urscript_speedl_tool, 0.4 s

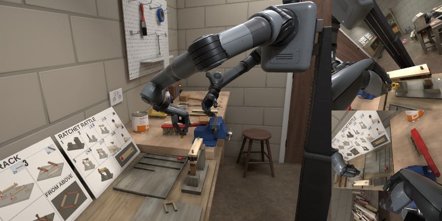R 224 329 1122, 12 29 -95, -67 73 14, 23, tips 17 27 123, 25 67 125, 6 67 124, -14 67 121. L 55 372 927, 13 99 1, -97 13 -20, 0, tips 16 -41 123, 24 -54 124, 6 -51 123, -14 -43 56. Base. Camera 538, -1 28 96, 100 5 0

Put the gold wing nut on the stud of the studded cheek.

speedl(in_tool([0.000, 0.000, 0.000, 0.00, 0.00, 0.00]), a=5) # right
rq_move(192) # right
set_thumb([0.000, 0.000, 0.000]) # right
set_index([0.000, 0.000, 0.000]) # right
set_middle([0.000, 0.000, 0.000]) # right
set_ring([0.000, 0.000, 0.000]) # right
speedl(in_tool([-0.023, -0.163, 0.025, -0.03, 0.17, 1.25]), a=5) # left
rq_move(254) # left
set_thumb([0.000, 0.000, 0.000]) # left
set_index([0.000, 0.000, 0.000]) # left
set_middle([0.000, 0.000, 0.000]) # left
set_ring([0.000, 0.000, 0.000]) # left
set_base([0.000, 0.000, 0.000])
